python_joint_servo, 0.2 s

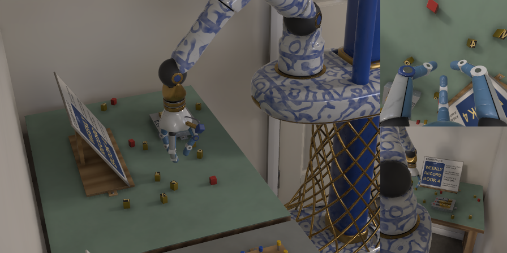R joints -38 48 -23 96 24 42 4, 523 168 67, 0 -3 -100, 100 -1 0, 31, tips 0 -23 146, 21 12 147, -20 11 147. Torso joints 579. Base. Camera 915 1582 990, -25 -83 -50, -95 32 -5
arm.servo_j([-0.657, 0.842, -0.410, 1.671, 0.415, 0.732, 0.069])
arm.gripper.move(0.031)
arm.move_thumb(0.000, -0.023, 0.146)
arm.move_index(0.021, 0.012, 0.147)
arm.move_middle(-0.020, 0.011, 0.147)
torso.move(0.579)
base.move(0.000, 0.000, 0.000)

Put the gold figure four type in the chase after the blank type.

arm.servo_j([-0.632, 0.913, -0.318, 1.515, 0.352, 0.767, -0.105])
arm.move_index(0.020, 0.012, 0.146)
